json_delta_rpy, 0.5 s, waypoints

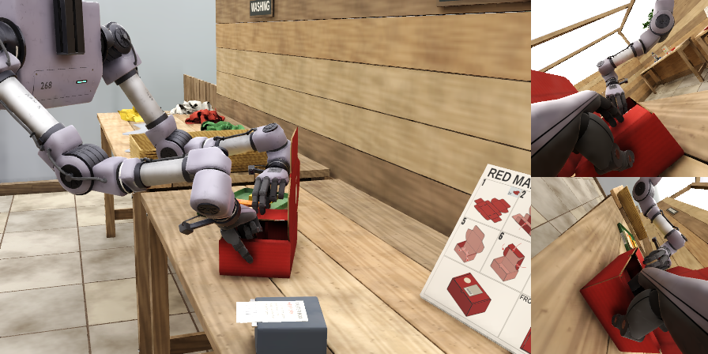R 598 -37 46, 35 26 -90, -43 90 9, 3, tips 13 38 122, 21 56 123, 5 55 122, -12 43 56, -28 40 51. L 531 176 79, 12 -52 -84, -17 83 -54, 50, tips 15 -17 124, 24 -82 126, 5 -83 125, -11 -41 62, -27 -38 56. Base. Camera 1167 -1185 523, -41 88 -23, 91 42 1

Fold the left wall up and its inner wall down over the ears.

{"right": {"position": {"x": -0.5, "y": 0.2, "z": -0.3}, "rotation": {"roll": 0.1, "pitch": 0.1, "yaw": 0.1}, "grip": 0.00, "thumb": {"thumb_x": 7.0, "thumb_y": 32.0, "thumb_z": -17.0}, "index": {"index_x": -1.0, "index_y": -15.3, "index_z": -7.1}, "middle": {"middle_x": 0.0, "middle_y": -14.0, "middle_z": -8.0}, "ring": {"ring_x": 0.0, "ring_y": -0.2, "ring_z": 0.8}, "little": {"little_x": 0.0, "little_y": 0.0, "little_z": -0.1}}, "left": {"position": {"x": 2.8, "y": 7.2, "z": -10.8}, "rotation": {"roll": 10.1, "pitch": -11.0, "yaw": 0.1}, "grip": 0.41, "thumb": {"thumb_x": 0.0, "thumb_y": -6.7, "thumb_z": -0.8}, "index": {"index_x": 0.0, "index_y": 3.2, "index_z": 0.0}, "middle": {"middle_x": 0.0, "middle_y": 4.6, "middle_z": -0.5}, "ring": {"ring_x": 0.0, "ring_y": 1.0, "ring_z": 1.0}, "little": {"little_x": 0.1, "little_y": 0.0, "little_z": 0.5}}, "base": {"forward": -0.1, "left": 0.0, "turn_left": 0.0}}
